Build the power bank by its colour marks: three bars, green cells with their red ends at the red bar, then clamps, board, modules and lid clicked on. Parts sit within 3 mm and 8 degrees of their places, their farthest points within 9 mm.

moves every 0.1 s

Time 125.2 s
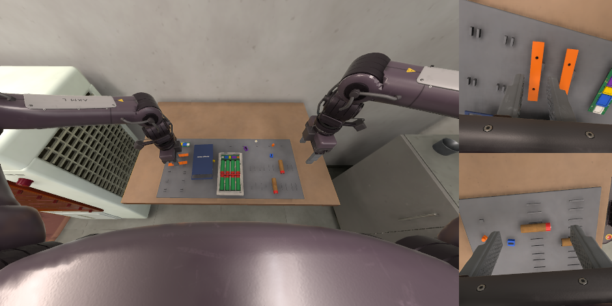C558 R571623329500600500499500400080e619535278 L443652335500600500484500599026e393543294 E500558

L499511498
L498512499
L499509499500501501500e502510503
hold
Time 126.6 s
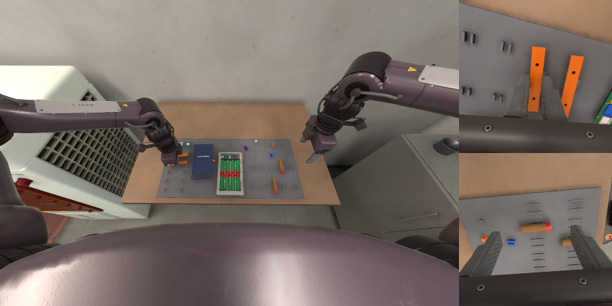C558 R571623329500600500499500400080e620535278 L442656334500600500484500599013e394547295 E500558

L500493499
L501486499
L504482498
L508482497500501500500
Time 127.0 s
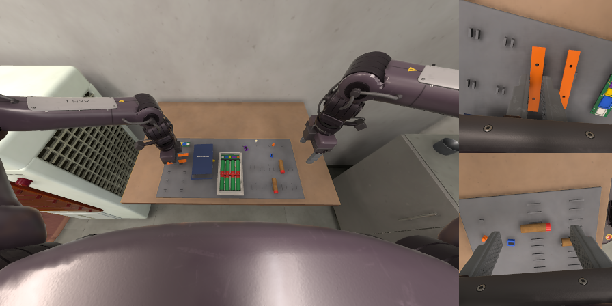C558 R571623329500600500499500400080e620535278 L443651334500600500484500599013e393545294 E500558

L519488497500502500500
L531496497500502500500
L541500496500503500500e527500522
R500500499 L546499495500504500500e531501523
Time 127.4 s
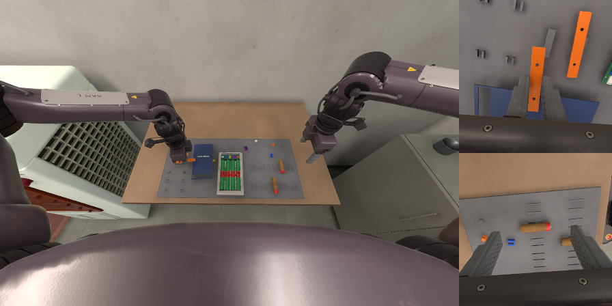C558 R571623329500600500499500400080e620535278 L456649333500600500488500599013e400544300 E500558

L548499494500504500500e534501522
L548500494500503500500
L546499494500503500500
L545499494500504499500
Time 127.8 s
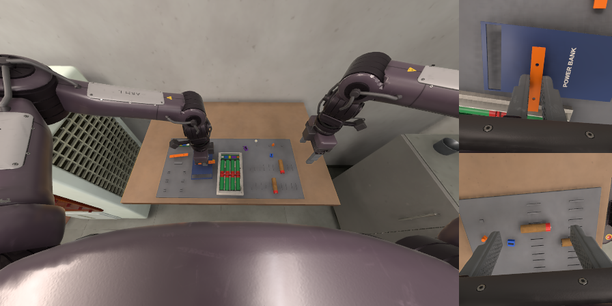C558 R570623329500600500499500400080e619535278 L477648331499600500493500600013e415545309 E500558

L546500494500504499500
L545500494500504499500e540502511
L538499495501503500500e536502508
L528500496501502500500e527503505
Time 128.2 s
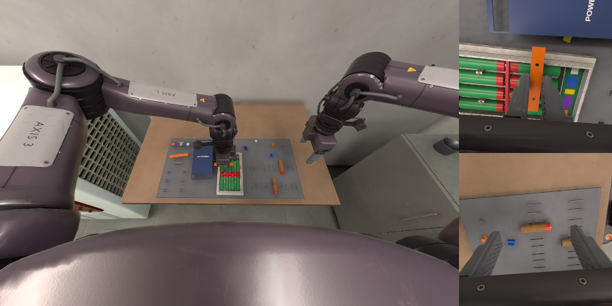C558 R570623329500600500499500400080e619535278 L496648329500600500499500600013e432547314 E500558

L516504497
L505507499500501500500
L500505500
hold
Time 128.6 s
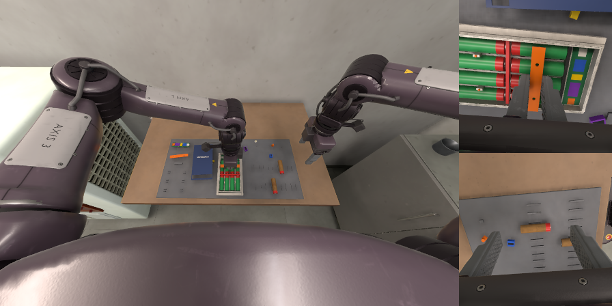C558 R570624329500600500499500400080e619535278 L501652329499600500501500600013e437549315 E500558

hold
hold
hold
hold
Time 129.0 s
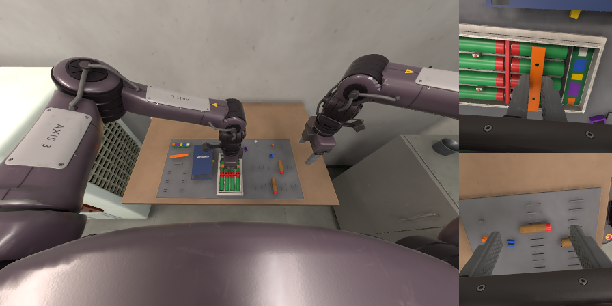C558 R570624329500600500499500400080e619535278 L501652329499600500501500600013e437549315 E500558

L498499499
hold
L498499499
hold
hold
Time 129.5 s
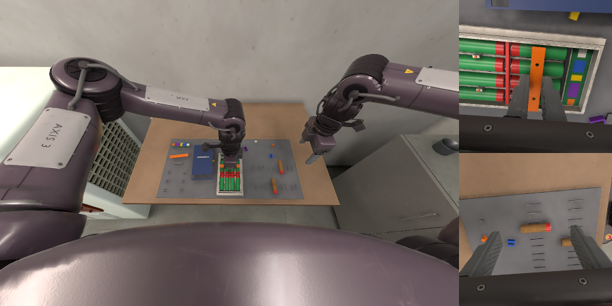C558 R570624329500600500499500400080e619535278 L501652329499600500501500600013e437549315 E500558

L499501498
L499503499
L499504499
L500503499500500499500
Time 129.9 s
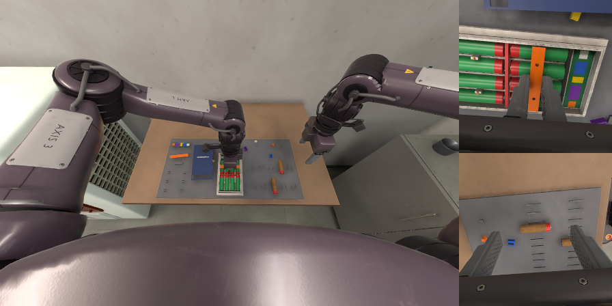C558 R570624329500600500499500400080e619535278 L501653329500600500501500600013e437550315 E500558

L500502499
L499502499
hold
hold
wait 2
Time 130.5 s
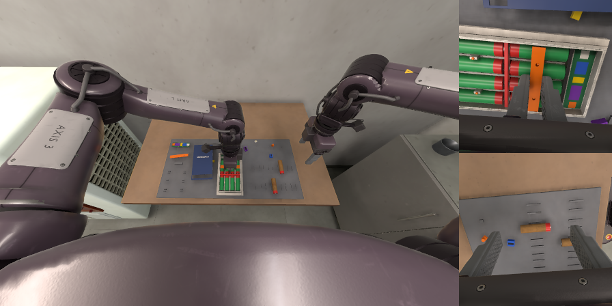C558 R570624329500600500499500400080e619535278 L501653329500600500501500600013e437550315 E500558

L499499499500500500510
L499499499500500500506
hold
hold
hold
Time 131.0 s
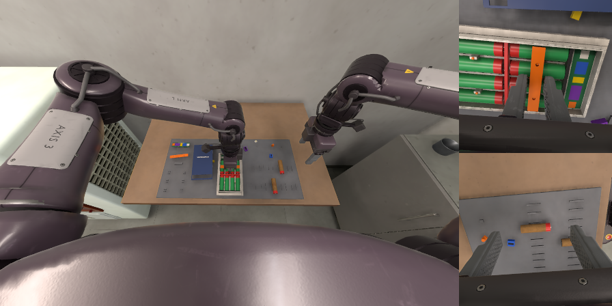C558 R570624329500600500499500400080e619535278 L501653329500600500501500600019e437550315 E500558

L499497499
L499494499500500500481
hold
hold
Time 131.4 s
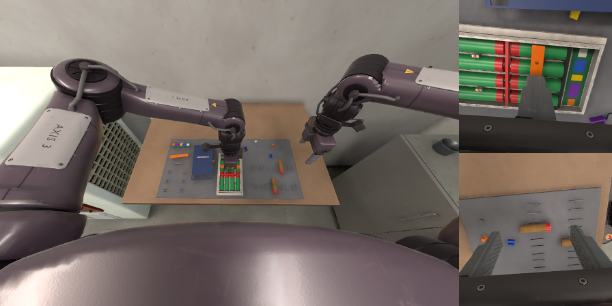C558 R570624329500600500499500400080e619535278 L501652329500600500500500600000e436550315 E500558

hold
hold
L498502499
L498504499
hold
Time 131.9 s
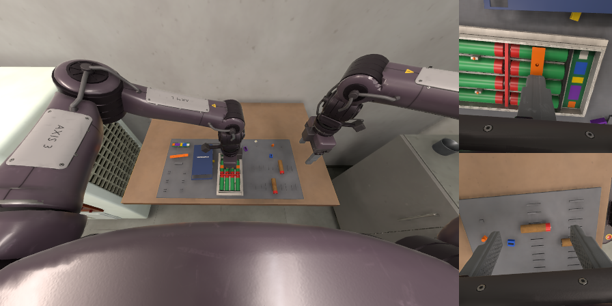C558 R570624329500600500499500400080e619535278 L501653329500600500500500600000e436550315 E500558

hold
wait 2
L499505499
L499509499
L499513498
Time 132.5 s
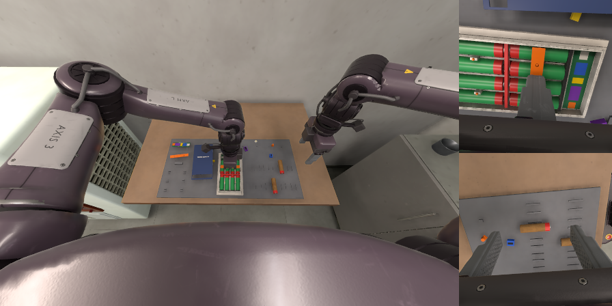C558 R570624330500600500499500400080e619535279 L501654330500600500500500600000e437551316 E500558

L500516499
L500517499
hold
hold
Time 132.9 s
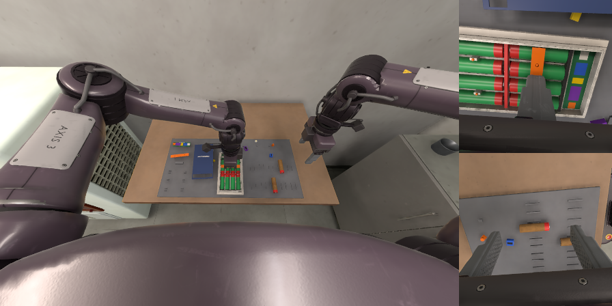C558 R570624330500600500499500400080e619535280 L501654331500600500501500600000e438551317 E500558

L499506498
L499496498500500500526
L498488499
L495483499
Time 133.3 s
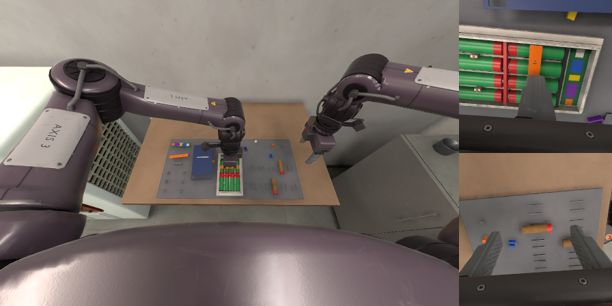C558 R570624329500600500499500400080e619535277 L500650329499600500500500600000e436550314 E500558

L484487500500499499500
L472493505500498499500e479492496
L460498510500497500500
L452500513500496500500
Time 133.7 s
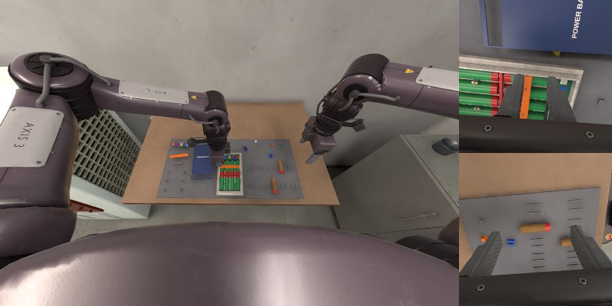C558 R570624329500600500499500400080e619535278 L487648333500600500497500600026e426546313 E500558

L449500513500496500500
L449499513500497500500
L449499512500497500500e469495485
L449499512500496500500
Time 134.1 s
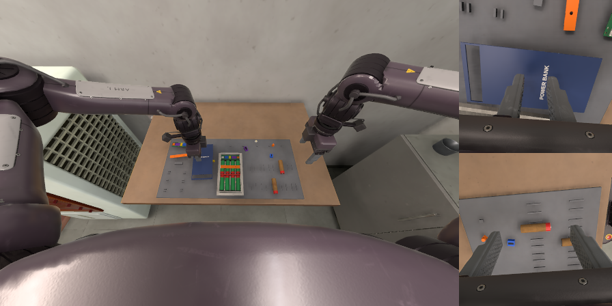C558 R570624329500600500499500400080e619535278 L464647339500600500491500600026e410544306 E500558

L449499513500496500500
L450500513500497500500
L459502510500497500500
L471505506
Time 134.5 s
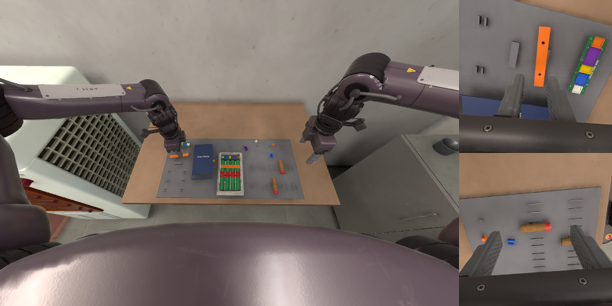C558 R571623329500600500499500400080e620535278 L445648344501600500486501599026e398544299 E500558

L484509503500499501500
L494510501e503503503
L500506499e505500504
hold
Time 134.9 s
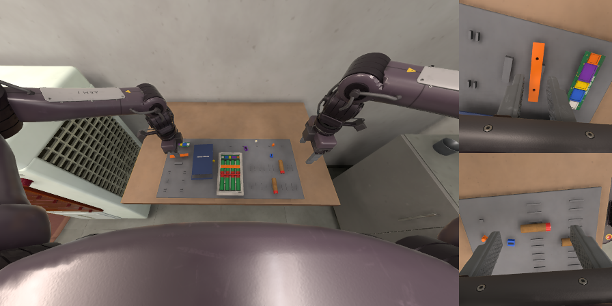C558 R570623329500600500499500400080e619535278 L442651345500600499486501599026e397545298 E500558

L500499499501500500500
hold
hold
hold
hold
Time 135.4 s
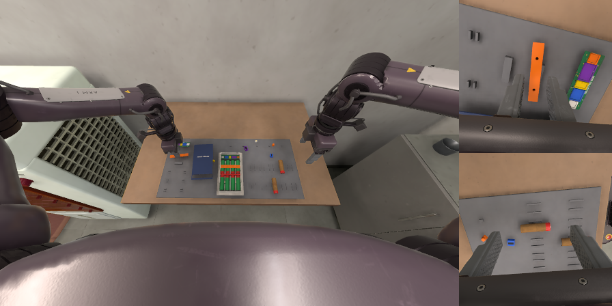C558 R570623329500600500499500400080e620535278 L442651345500600500486500599026e397545298 E500558

L501500499
L501500499
hold
hold
L499506499
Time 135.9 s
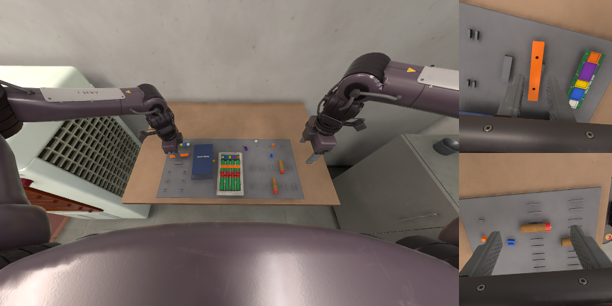C558 R570623329500600500499500400080e619535278 L442651345500600500486500599026e398545298 E500558

L499512499
L498512498
L498508498
L499504499
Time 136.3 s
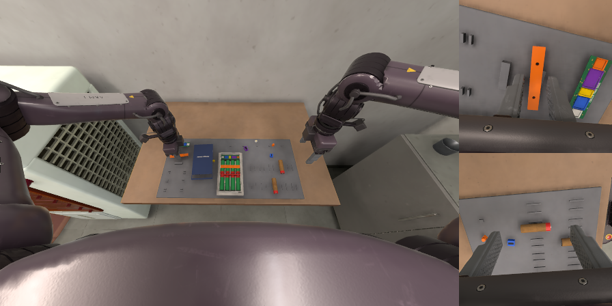C558 R570623329500600500499500400080e619535278 L442656345500600500486500599026e398547299 E500558

hold
hold
L500499498500500500484
hold
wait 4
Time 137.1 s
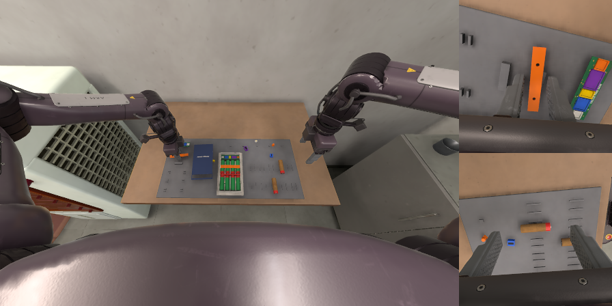C558 R570623329500600500499500400080e619535278 L442656345500600500486500599026e398547299 E500558

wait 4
L499500499500500500496
hold
hold
L500492499
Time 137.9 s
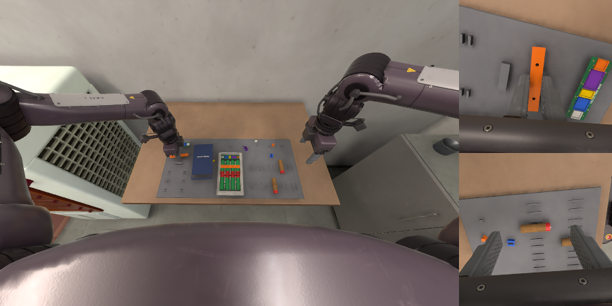C558 R570623329500600500499500400080e619535278 L442656345500600500486500599013e398547299 E500558

L500485499
L505482496500501500500
L512482492
L523489486500502500500
